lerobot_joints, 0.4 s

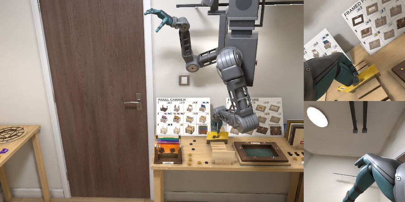R joints 61 7 -34 119 19 -56 50, 503 92 879, 53 77 -34, 48 6 88, 96, tips 15 -12 123, 21 106 124, 4 106 125, -13 107 122. L joints -23 11 -58 102 -3 -45 -19, 110 -123 111, 1 0 -100, -29 96 -1, 1, tips 15 -37 125, 21 -54 125, 4 -53 126, -13 -53 122. Torso joints 699. Base. Camera -78 1636 992, 34 -87 -35, -94 -35 -3
{"right_j1.pos": 60.8, "right_j2.pos": 7.0, "right_j3.pos": -33.9, "right_j4.pos": 119.2, "right_j5.pos": 19.1, "right_j6.pos": -56.2, "right_j7.pos": 50.1, "right_grip.pos": 100, "right_thumb_x.pos": 15.0, "right_thumb_y.pos": -12.1, "right_thumb_z.pos": 123.1, "right_index_x.pos": 21.1, "right_index_y.pos": 105.7, "right_index_z.pos": 124.2, "right_middle_x.pos": 4.0, "right_middle_y.pos": 106.3, "right_middle_z.pos": 125.3, "right_ring_x.pos": -12.5, "right_ring_y.pos": 106.7, "right_ring_z.pos": 121.6, "left_j1.pos": -23.4, "left_j2.pos": 10.5, "left_j3.pos": -58.0, "left_j4.pos": 102.3, "left_j5.pos": -3.4, "left_j6.pos": -45.0, "left_j7.pos": -19.2, "left_grip.pos": 1, "left_thumb_x.pos": 14.9, "left_thumb_y.pos": -37.3, "left_thumb_z.pos": 124.7, "left_index_x.pos": 20.8, "left_index_y.pos": -53.8, "left_index_z.pos": 124.8, "left_middle_x.pos": 4.2, "left_middle_y.pos": -53.4, "left_middle_z.pos": 125.6, "left_ring_x.pos": -13.1, "left_ring_y.pos": -52.7, "left_ring_z.pos": 122.1, "t1.pos": 699.1, "forward.pos": 0.0, "left.pos": 0.0, "turn_left.pos": 0.0}

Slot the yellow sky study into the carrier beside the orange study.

{"right_j1.pos": 60.8, "right_j2.pos": 7.0, "right_j3.pos": -33.9, "right_j4.pos": 119.1, "right_j5.pos": 19.1, "right_j6.pos": -56.2, "right_j7.pos": 50.1, "right_grip.pos": 100, "right_thumb_x.pos": 14.9, "right_thumb_y.pos": -12.0, "right_thumb_z.pos": 123.1, "right_index_x.pos": 21.1, "right_index_y.pos": 105.6, "right_index_z.pos": 124.3, "right_middle_x.pos": 3.9, "right_middle_y.pos": 106.3, "right_middle_z.pos": 125.3, "right_ring_x.pos": -12.6, "right_ring_y.pos": 106.7, "right_ring_z.pos": 121.6, "left_j1.pos": -22.0, "left_j2.pos": 11.1, "left_j3.pos": -57.4, "left_j4.pos": 110.1, "left_j5.pos": -0.9, "left_j6.pos": -53.5, "left_j7.pos": -20.1, "left_grip.pos": 0, "left_thumb_x.pos": 15.1, "left_thumb_y.pos": -42.7, "left_thumb_z.pos": 123.2, "left_index_x.pos": 20.7, "left_index_y.pos": -52.9, "left_index_z.pos": 124.4, "left_middle_x.pos": 4.3, "left_middle_y.pos": -51.5, "left_middle_z.pos": 124.8, "left_ring_x.pos": -12.8, "left_ring_y.pos": -50.9, "left_ring_z.pos": 121.3, "t1.pos": 699.1, "forward.pos": 0.0, "left.pos": 0.0, "turn_left.pos": 0.0}
